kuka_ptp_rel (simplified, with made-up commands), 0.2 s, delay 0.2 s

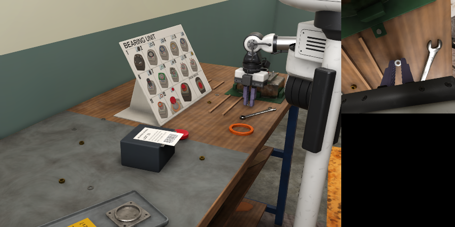R joints 91 98 -89 121 -83 87 104, 601 -208 868, 0 0 -100, -96 -28 0, 14. Torso joints 578. Base. Camera -245 845 1360, 72 -58 -38, -63 -78 0

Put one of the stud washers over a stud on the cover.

PTP_REL {A1 0.48, A2 0.99, A3 2.62, A4 -2.94, A5 2.04, A6 2.38, A7 -10.44}
GRIP(11.3)
